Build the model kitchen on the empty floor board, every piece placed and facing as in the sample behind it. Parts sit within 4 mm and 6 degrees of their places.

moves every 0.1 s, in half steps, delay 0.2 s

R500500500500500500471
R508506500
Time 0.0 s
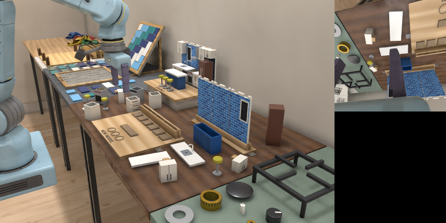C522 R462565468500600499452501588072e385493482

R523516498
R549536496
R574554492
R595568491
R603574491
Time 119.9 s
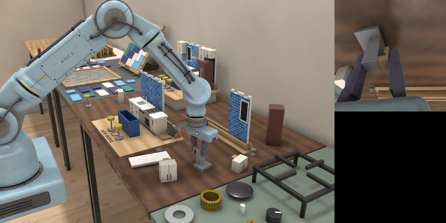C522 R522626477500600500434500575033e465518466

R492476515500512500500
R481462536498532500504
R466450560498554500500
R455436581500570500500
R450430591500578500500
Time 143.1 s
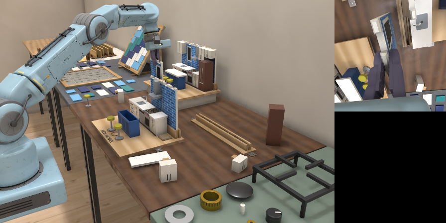C522 R486577577514597478412501452008e436534519

R478498464
R486504459
R490514475
R496518491
R501512496
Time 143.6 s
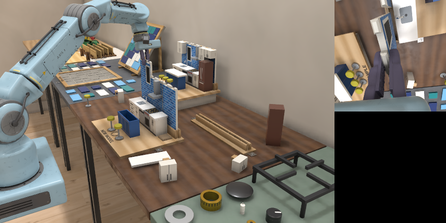C522 R477577574513597478412501452008e430521515

R500502498
hold
hold
R502500500
R506502500
R508506500
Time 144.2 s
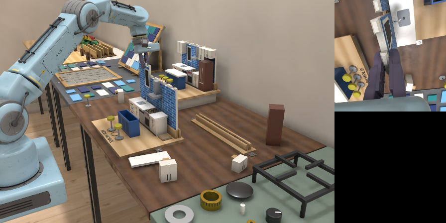C522 R476580574513597478412501452008e430521514

R506508500
R502510500
R500512500
R500512500
R500510500
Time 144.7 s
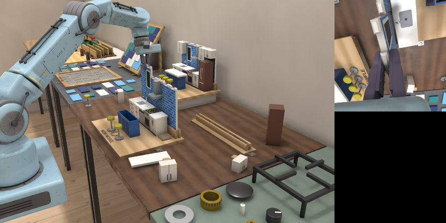C522 R478581574513597478412501452008e431522515

R500512500
R498512500
R498510500
R500510500500500502500
R500510500
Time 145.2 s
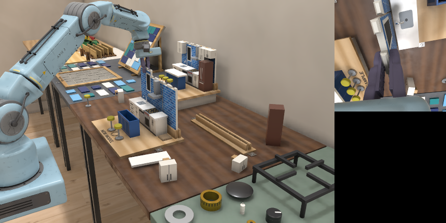C522 R478585573513597478412500452008e432523515

R500512500
R498510500
R500510500
R500510500
R500510500
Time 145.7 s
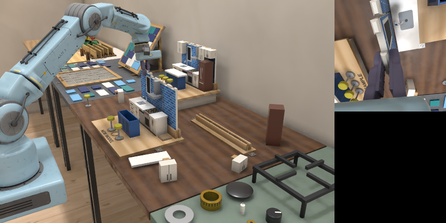C522 R477588573512597477412500452008e432524515

R500510500
R500508500
hold
R500500500
hold
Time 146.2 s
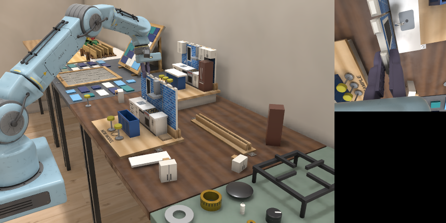C522 R477590573512597477412500452008e433524515

hold
hold
hold
hold
R500500500500500500509
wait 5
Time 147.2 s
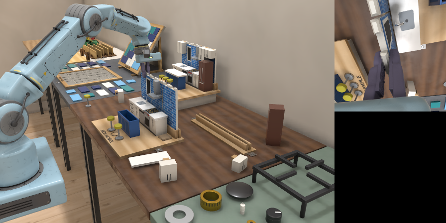C522 R477590573512597477412500452008e433524515

hold
R499500498
R497496497
R497478497
R498460500
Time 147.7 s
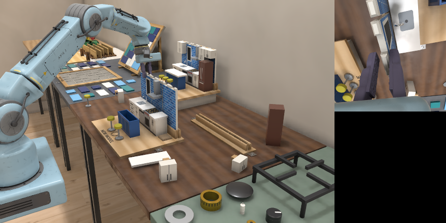C522 R477590573512597477412500452017e432524515

R497452503
R491458510501500502500
R470482536509506506500
R446508561516510508537
R422528588524514510500
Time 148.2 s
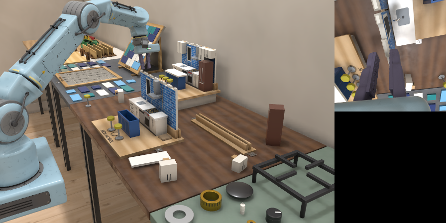C522 R475580575511597479412499453017e431522515

R409532601528516513500
R407534607530518514500
R407538608532518512500
R404554610532518510500
R410576605531516510500
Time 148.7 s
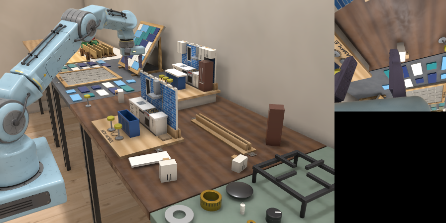C522 R454587600499600502406500465054e426529522

R429606585525512506500
R452626560519510505500
R476602531512506503500
R491572512
R500534502
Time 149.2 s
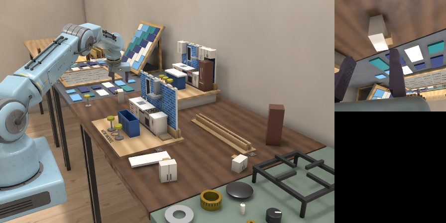C522 R435612622494597524403500476054e420542532

hold
hold
hold
R495500511
R492504525
R491522529
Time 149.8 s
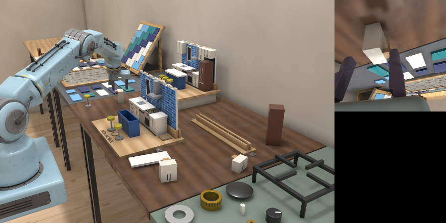C522 R434619623494597525403500476054e421547533

R494538525
R496542517
R498534510
R503516503
R506506501500500500483
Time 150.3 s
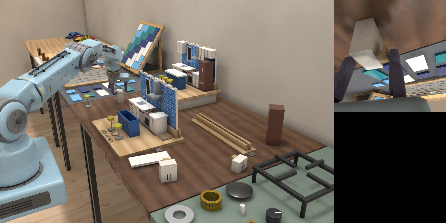C522 R432625629494597525403500476054e417560538

hold
hold
hold
R500500500500500500492
hold
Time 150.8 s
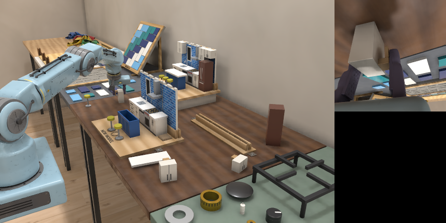C522 R433627629494597525403500476041e417563539

R500498500500502500500
R501488494500506500500
R503478486500512500500
R510468469500526498500
R513468456499540498500
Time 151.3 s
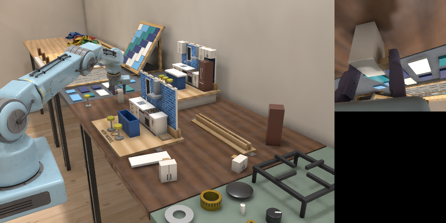C522 R433627629494597525402500478041e418561538

R516466446498548500500
R519460433500560500500
R523452417500570500500
R524444405498580500500
R527444402498586500500
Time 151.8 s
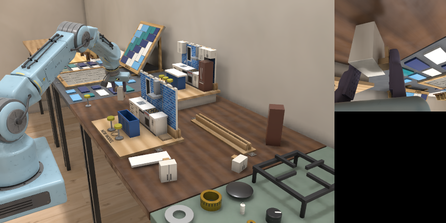C522 R437618617505597526401500517041e417537530

R527442402498588500500
R527440402498590500500
R535440418498590500500
R544440439498590500500
R554442464498590501500
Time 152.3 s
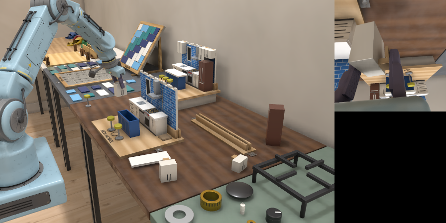C522 R444602590521596515443499582041e404512518

R559442486498590501500
R563442497498588500500
R562442499498588500500
R561444497500586500500
R558448498500582500500
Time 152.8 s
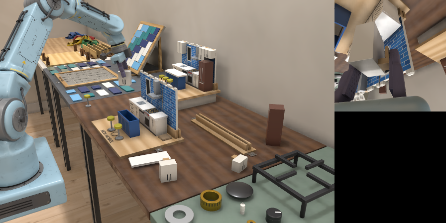C522 R459586581525597494524500597041e401513519

R552466499500572500500
R544498499500560500500
R532526498500544500500
R516540500500522500500
R504534499500508500500
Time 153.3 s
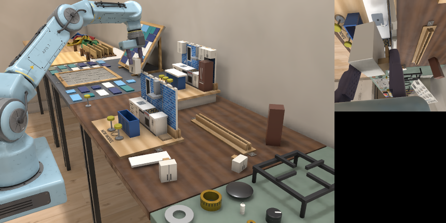C522 R473576580515597479583500556041e415528526

R500516500
hold
R500500500
hold
R502500500
R505502503
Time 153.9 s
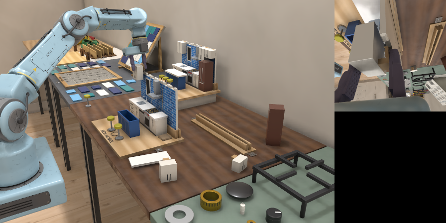C522 R475582579512597477588500547041e417532528

R507506506500498498500
R507508506
R503508503
R504510501
R502510500
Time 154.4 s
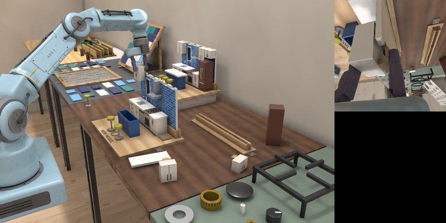C522 R476583581513597478588499548041e418534528

R500510500
R500512500
R500512500
R500512500
R500510500
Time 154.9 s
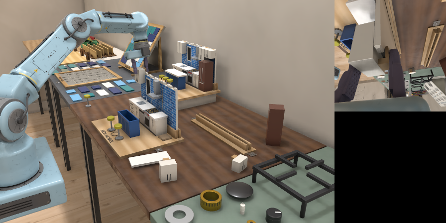C522 R477586581513597478588499548041e418534529

R500510502500500502500
R501512502
R506510501499500504500
R506506501499500506500
R506502501
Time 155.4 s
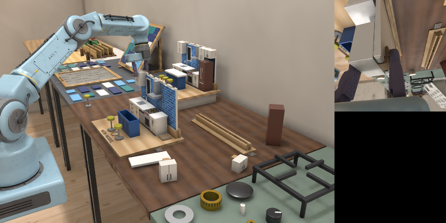C522 R477590581513597478588500548041e419536529

hold
R502502500
hold
R500500500
hold
hold
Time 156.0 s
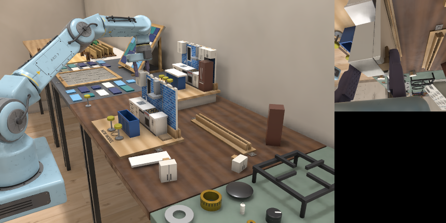C522 R478590581510597477588502548041e421538529

hold
hold
R500500500500500500510
R500500500500500500504
hold
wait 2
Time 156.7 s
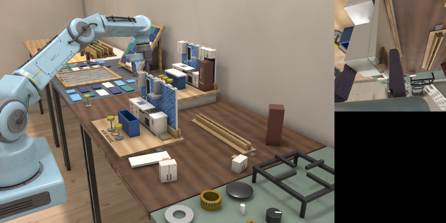C522 R478590581510597477588502548045e421538529

R500502500500500498500
R498502500
R496500499500500498500
R499500498501500496500
R499500498
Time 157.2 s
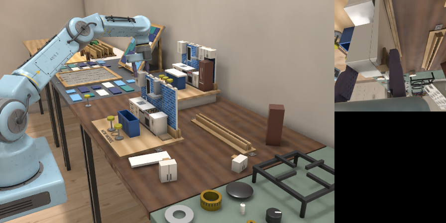C522 R478590581511597477588501548045e420538530

R498496500502500499505
R500488502
R501476502
R502468500
R496458501
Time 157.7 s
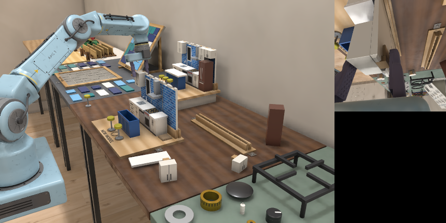C522 R477588581513597479588499548050e419535529

R484440504
R464442512
R441470520500502500500
R425504528502508500493
R418530537503514503500
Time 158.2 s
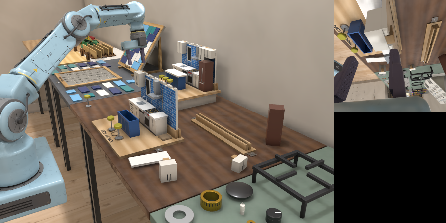C522 R470575583513597479588499548050e416532528

R417548543507518504500
R409562549509522504500
R402564552511524505500
R402566554511524505500
R404564554511524505500
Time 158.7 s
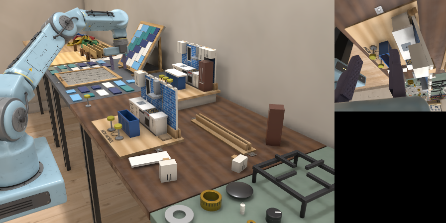C522 R449587594507598483594499534043e405533532

R404566554512524503500
R404564554512524503500
R404566554512524503500
R409564551512522503500
R418554545510520501500
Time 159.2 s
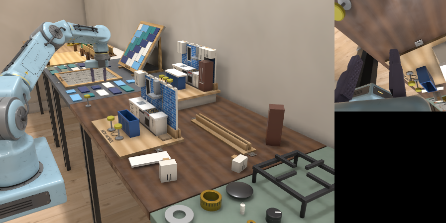C522 R422604609501600492599500511043e392542538

R440544534508516500500
R464538522506510500500
R485528511
hold
R500502500
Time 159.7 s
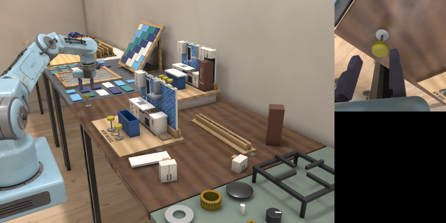C522 R406618618500600499600500497043e383553541

hold
R500500500
R501504494
R501514482501500502500
R500526477
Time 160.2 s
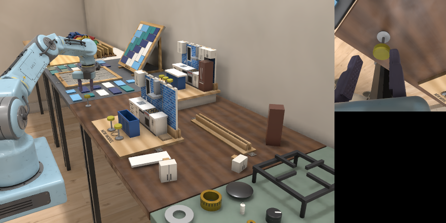C522 R406619618500600500600500497043e383554541

R499538487
R499538498
R496520499
R496504499500500500483
hold
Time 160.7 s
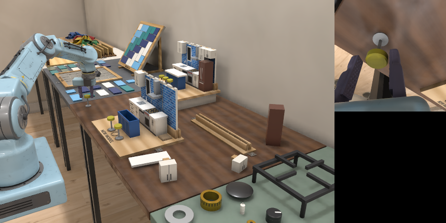C522 R405626615499600500600501497043e380552541

hold
hold
R500498500500500500494
hold
R500494498
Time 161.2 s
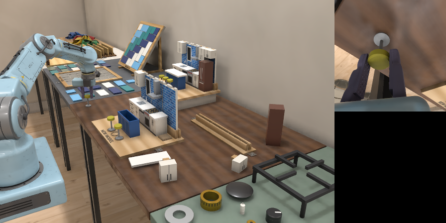C522 R405626615499600500600501497029e380552541

R504486493
R512474476
R527462449
R542454422
R551446406
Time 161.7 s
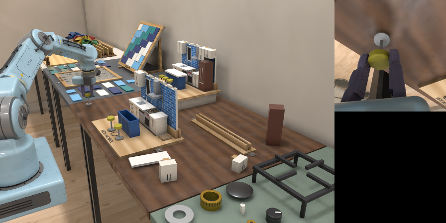C522 R407622611499600500600501497029e379548540

R557442395
R558442393e503410445
R557446395e507420446
R558450393e516424444
R563460390499500498500e524430444
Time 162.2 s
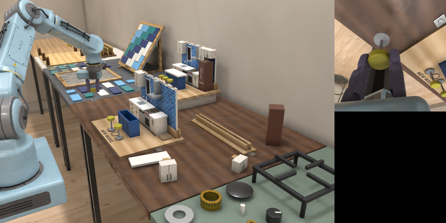C522 R421608585499600501600501497029e379522527

R566478385
R564492384
R565500382
R564502384
R563502388
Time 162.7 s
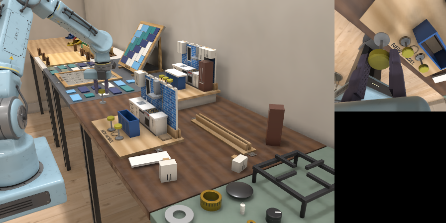C522 R437601554500600501600500497029e385504512

R553506404
R536516431
R523538458
R510568484
R503580497
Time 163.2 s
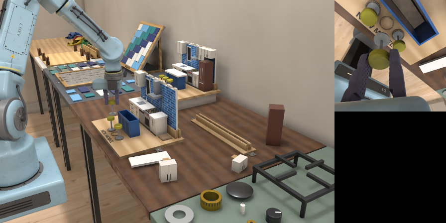C522 R451604529500600500600500497029e397497503

R500566500
R500538500
R500516500
hold
hold
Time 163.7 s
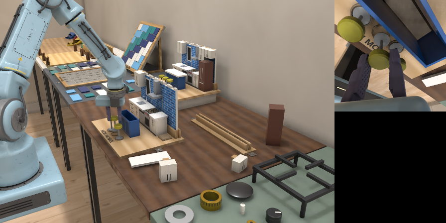C522 R452620528500600500600500497029e404505510

R498506501
R497514503499500498500
R497516503
R498512501500500500500
R500510500
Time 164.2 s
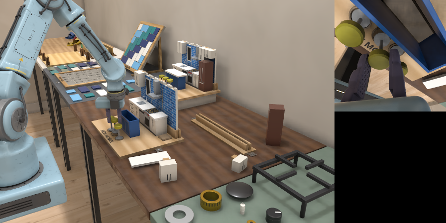C522 R451622529501600499600499497029e404506512

hold
R500502500
hold
hold
R500500500500500500510
hold
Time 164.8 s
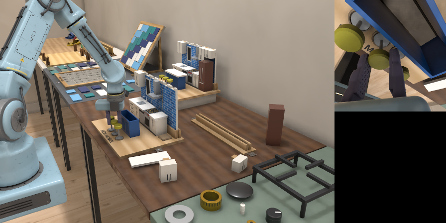C522 R451624529500600500600500497029e405507513

hold
hold
R502500500
R504498501
R504494499
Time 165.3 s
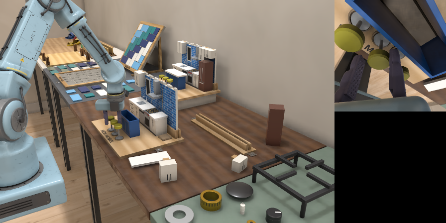C522 R451624529500600500600500498039e405507513

R504482499
R502464499
R506438491500506500500
R514424479500514500500
R533448453500532500500
